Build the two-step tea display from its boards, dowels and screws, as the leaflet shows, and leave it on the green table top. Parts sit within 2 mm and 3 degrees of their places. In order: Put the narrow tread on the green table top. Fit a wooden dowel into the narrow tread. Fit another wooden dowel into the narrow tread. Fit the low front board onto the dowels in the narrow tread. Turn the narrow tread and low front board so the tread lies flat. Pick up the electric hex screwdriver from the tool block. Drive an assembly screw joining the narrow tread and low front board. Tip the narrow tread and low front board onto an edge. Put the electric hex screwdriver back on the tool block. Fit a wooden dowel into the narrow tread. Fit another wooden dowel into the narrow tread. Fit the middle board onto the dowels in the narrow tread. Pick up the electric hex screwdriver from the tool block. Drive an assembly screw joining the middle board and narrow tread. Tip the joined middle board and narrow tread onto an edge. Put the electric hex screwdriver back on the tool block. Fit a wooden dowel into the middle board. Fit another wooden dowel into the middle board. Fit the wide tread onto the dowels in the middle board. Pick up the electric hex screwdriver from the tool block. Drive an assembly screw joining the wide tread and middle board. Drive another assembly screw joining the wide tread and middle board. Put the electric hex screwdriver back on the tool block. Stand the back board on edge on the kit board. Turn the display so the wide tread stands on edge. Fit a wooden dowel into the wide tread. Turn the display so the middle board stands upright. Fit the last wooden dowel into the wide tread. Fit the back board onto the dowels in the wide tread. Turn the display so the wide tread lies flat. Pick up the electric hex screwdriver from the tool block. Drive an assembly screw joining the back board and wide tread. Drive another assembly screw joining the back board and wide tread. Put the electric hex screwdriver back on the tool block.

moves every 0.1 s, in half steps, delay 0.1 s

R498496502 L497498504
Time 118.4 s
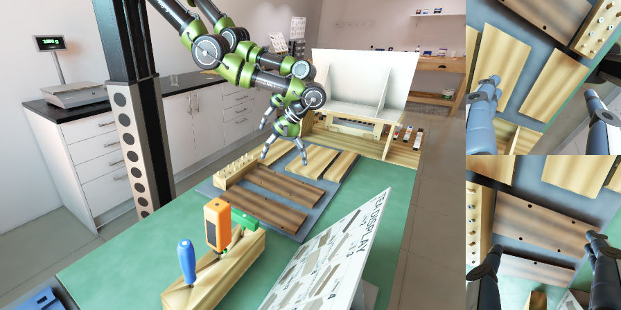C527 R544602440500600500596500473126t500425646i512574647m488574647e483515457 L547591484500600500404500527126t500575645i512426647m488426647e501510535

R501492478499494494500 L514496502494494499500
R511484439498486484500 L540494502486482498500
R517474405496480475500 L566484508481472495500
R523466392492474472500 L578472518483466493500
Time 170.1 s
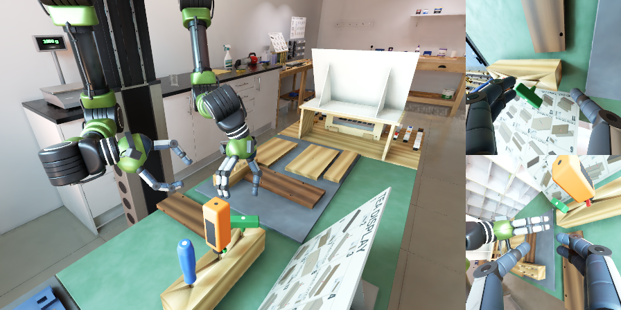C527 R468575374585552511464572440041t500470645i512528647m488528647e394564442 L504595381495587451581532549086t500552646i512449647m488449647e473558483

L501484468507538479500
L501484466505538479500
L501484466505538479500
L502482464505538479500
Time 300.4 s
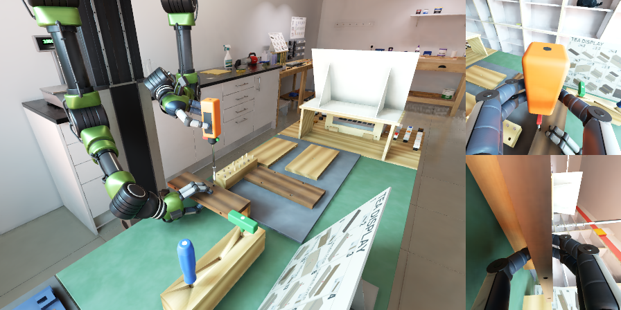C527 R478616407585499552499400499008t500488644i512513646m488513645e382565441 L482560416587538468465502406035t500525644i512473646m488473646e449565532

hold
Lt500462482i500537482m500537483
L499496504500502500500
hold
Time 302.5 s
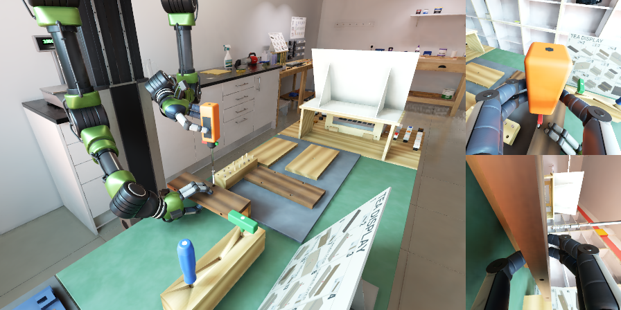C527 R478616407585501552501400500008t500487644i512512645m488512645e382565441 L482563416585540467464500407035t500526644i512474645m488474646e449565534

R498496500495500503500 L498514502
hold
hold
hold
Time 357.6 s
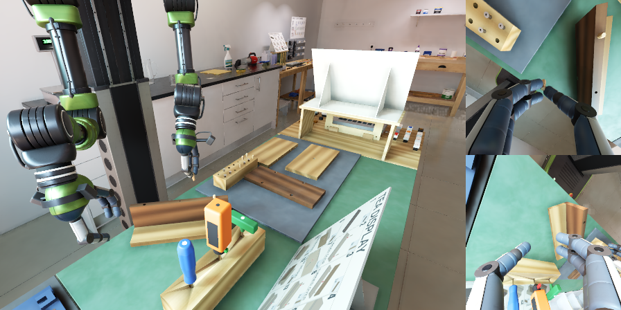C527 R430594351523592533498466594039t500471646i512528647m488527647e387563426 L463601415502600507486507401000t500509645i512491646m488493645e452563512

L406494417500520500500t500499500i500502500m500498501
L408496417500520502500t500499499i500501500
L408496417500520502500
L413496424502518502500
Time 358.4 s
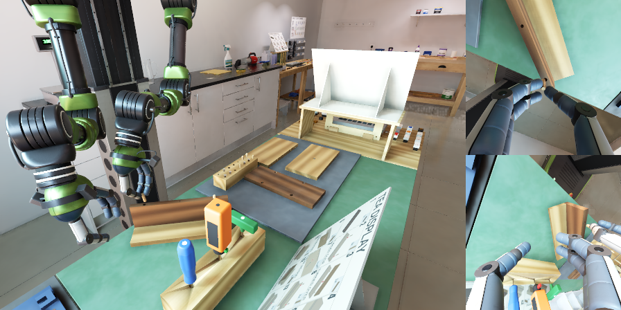C527 R430594351523591533498466594039t500471646i512528647m488527647e387563427 L434600388504600509466510407002t500510645i512490647m488491646e445554485

hold
hold
hold
L500506502493500507500
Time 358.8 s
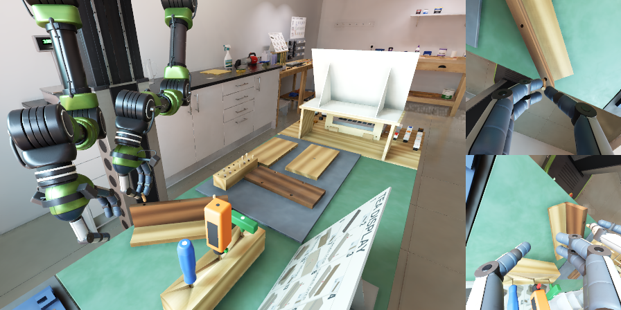C527 R430594351523592533498466594039t500471646i512528647m488527647e387563427 L434600388503600508466509407002t500510645i512490647m488491646e445554486

L499514506486500512500
L501520508486500510500
L499518506
hold
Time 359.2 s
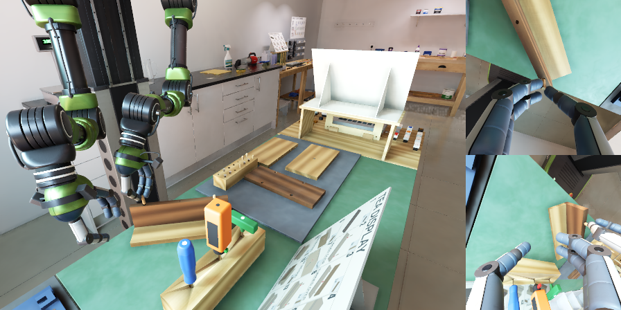C527 R430594351523591533498466594039t500471646i512528647m488527647e387563426 L434602388498600503465502406002t500510645i512490647m488491646e446556489

L498504502
hold
Li500501500
Lt500501500i500501500
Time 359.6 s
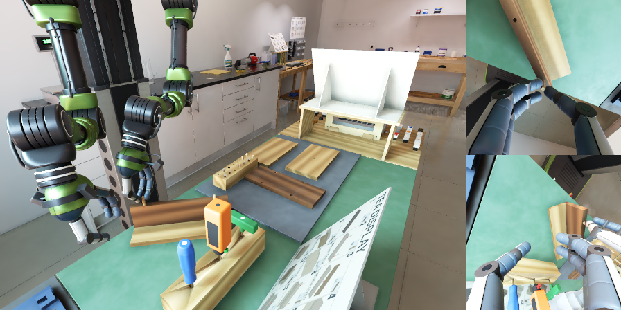C527 R430594351523591533498466594039t500471646i512528647m488527647e387563426 L434603388498600502465501406002t500510645i512490647m488491646e446556490

Li500499500m500499500
Lt500502500i500498500m500497500
Lt500504500i500497500m500496500
Lt500504500i500496500
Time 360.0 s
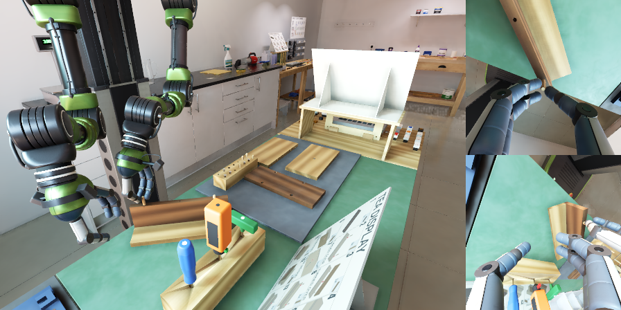C527 R430594351523592533498466594039t500471646i512528647m488527647e387563426 L434603388498600502465501406005t500511645i512488647m488490646e446556490

Lm500497500
Lt500502500
hold
L501486504496500501500
L503476507491500503500
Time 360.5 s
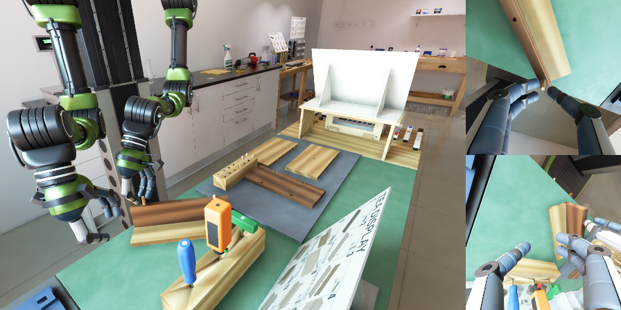C527 R430594351523591533498466594039t500471646i512528647m488527647e387563426 L434603388498600502465501406012t500515645i512485647m488486646e446556490

L506478511481500505500i500501499
L508488515472500508500
L511496520466500511500
L511498520464500511500
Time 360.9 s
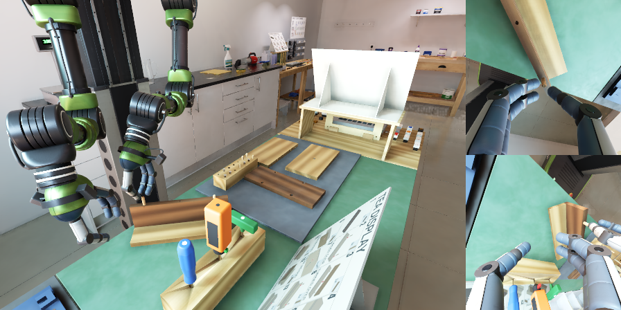C527 R430594351523591533498466594039t500471646i512528647m488527647e387563426 L435600389495600492465490407012t500515645i512486646m488486646e447559496

L511500520464500511500
L509500518466498509500
L508500513477498507500
L503498507487500504500
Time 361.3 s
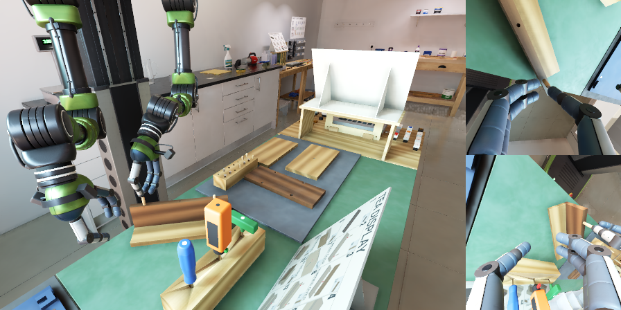C527 R430594351523591533498466594039t500471646i512528647m488527647e387563426 L437600392488595470467468411012t500515645i512486646m488486646e449563510

hold
hold
hold
hold
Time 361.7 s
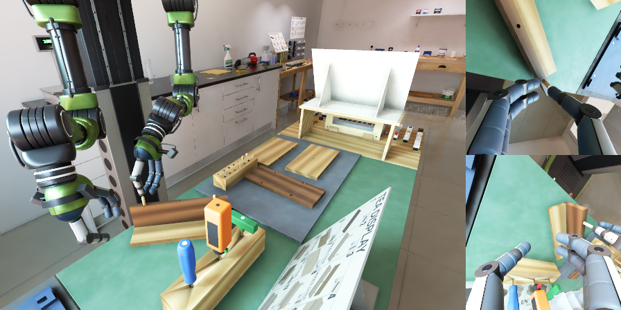C527 R430594351523591533498466594039t500471646i512528647m488527647e387563426 L437600392487593465468463413012t500515645i512486646m488486646e449563513

L500504502
L500510502
L500518502
L500522502
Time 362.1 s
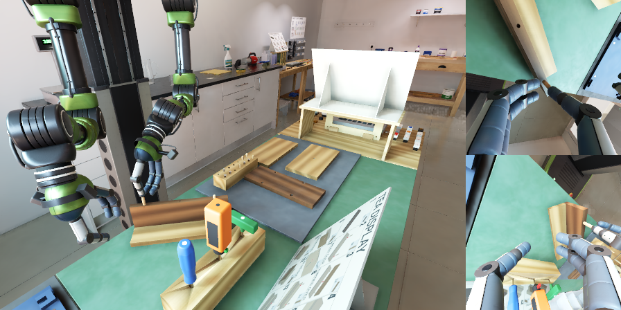C527 R430594351523592533498466594039t500471646i512528647m488527647e387563426 L437601392487593465468463413012t500515645i512486646m488486646e449563513

L499526504
L501528504
L501534506
L501540506
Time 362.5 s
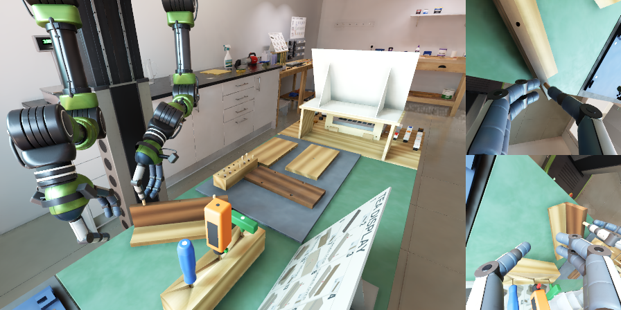C527 R430594352523592533498466594039t500471646i512528647m488527647e387563426 L437604392486592464468461414012t500515645i512486646m488486646e449563513

L501544506t500500501
L501548508t500500502
L501554508
L501558508
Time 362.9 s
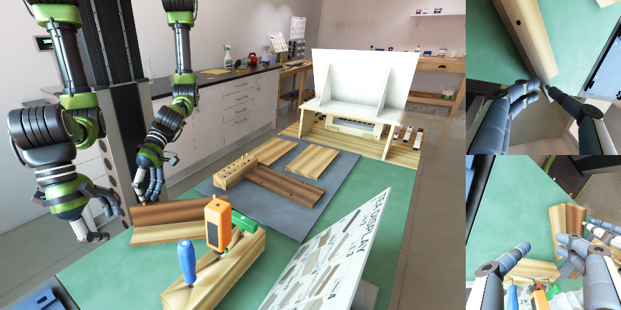C527 R430594352523592533498467594039t500471646i512528647m488527647e387563426 L437606392486591462468459414013t500516644i512486646m488486646e449563514

L501556508t500500503
hold
L501500496500500500500t500501503i500497501m500497501
L501500496t500501503
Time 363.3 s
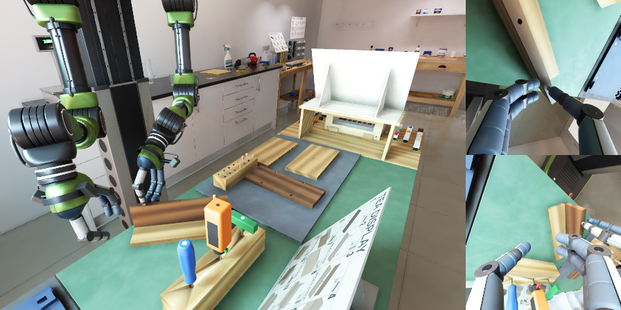C527 R430594352523592533498467594039t500471646i512528647m488527647e387563426 L437607392486591461468458415014t500517645i512486646m488486646e449564514

Li500498500m500498500
hold
hold
Lt500502499i500497500m500496500
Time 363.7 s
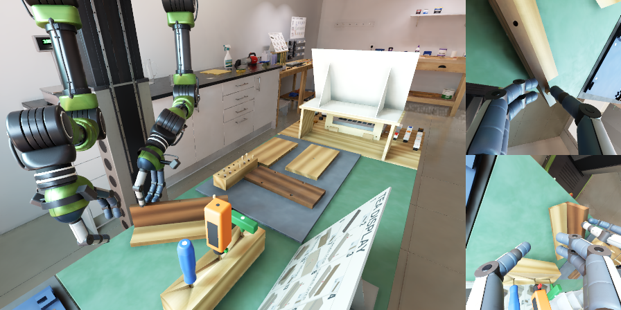C527 R430594351523591533498466594039t500471646i512528647m488527647e387563426 L437608390486591461468458415019t500519648i512483647m488484646e449564514

R499498506 Lt500504498i500496500m500495500
Li500496500
Lt500502498i500498500
Lt500500499
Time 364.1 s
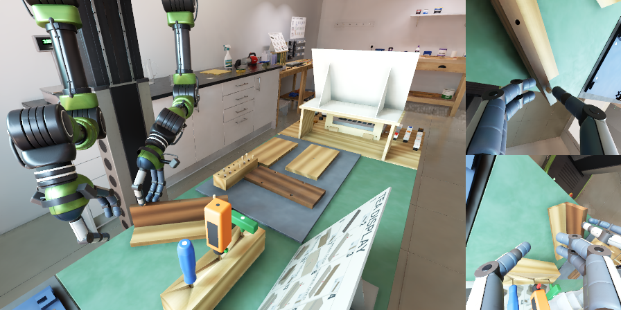C527 R430594351523592533498466594039t500471646i512528647m488527647e387563426 L437608391486591461468459415026t500523646i512479647m488479646e449564514

hold
Lt500499500
hold
L499494504502500500500
L499480506504500499500
L497464508506500499500
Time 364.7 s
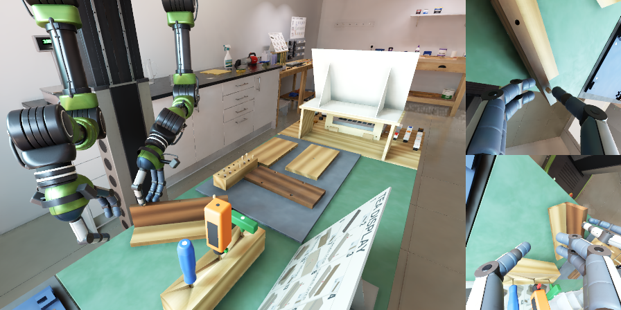C527 R430594351523592533498466594039t500471646i512528647m488527647e387563426 L437607391486591461468459415026t500522645i512479647m488479646e449564514

L497456510507500497500
L497458510507500497500t500495500i500505500m500505500
L499472508
L499488504t500495500i500505500
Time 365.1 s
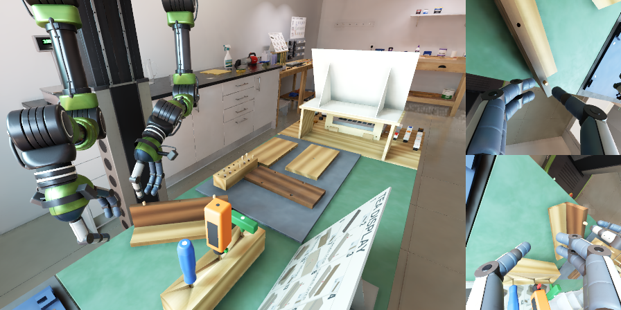C527 R430594351523591533498466594039t500471646i512528647m488527647e387563426 L437601392487593465468463413024t500521646i512480647m488480646e449563513

Lt500498499i500502499
Lt500488495i500510497m500509497
Lt500498500i500501500m500501500
Lt500491497i500508498m500507498
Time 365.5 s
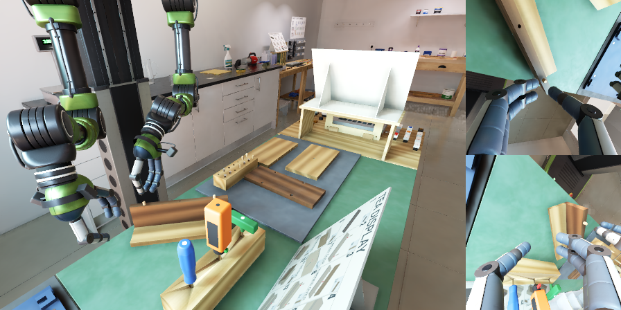C527 R430594351523591533498466594039t500471646i512528647m488527647e387563426 L437599392487593466468464413011t500514644i512486646m488485646e449563513

L499502504t500505502i500497501m500498501
Li500497501m500498501
L499502504
hold
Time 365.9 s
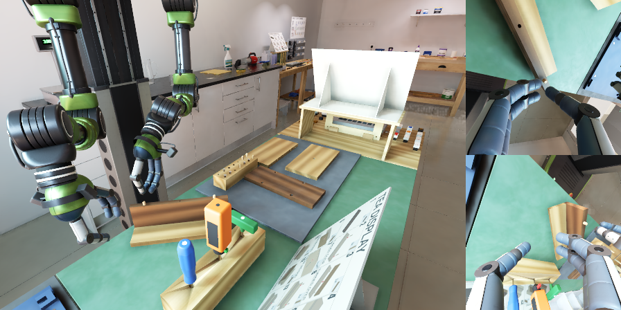C527 R430594351523591533498466594039t500471646i512528647m488527647e387563426 L437600393487593466468464413008t500513644i512488646m488487646e449563513

Lt500501501
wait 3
L500504502
L500512502
L500518502
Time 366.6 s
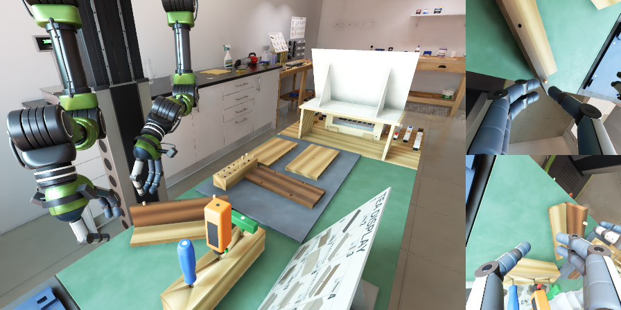C527 R430594351523591533498466594039t500471646i512528647m488527647e387563426 L437600393487593466468464413013t500516646i512486646m488486646e449563513

L499522504
L499524504
L499526506
L499524504
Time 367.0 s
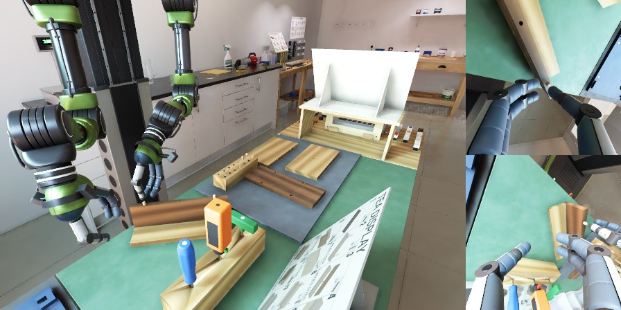C527 R430594351523591533498466594039t500471646i512528647m488527647e387563426 L437604393487593466467464413013t500516646i512486646m488486646e449564513

L501526504
L501526504
L501534506
L501542508
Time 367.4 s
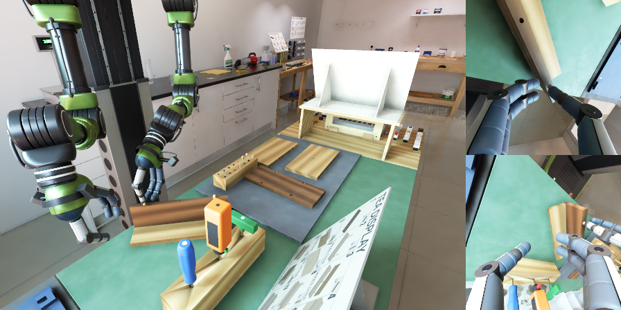C527 R430594352523592533498466594039t500471646i512528647m488527647e387563426 L437607392487593465468462413013t500516645i512486646m488486646e449563514

L503548509
L503548509t500499501
L501548508
Lt500498502
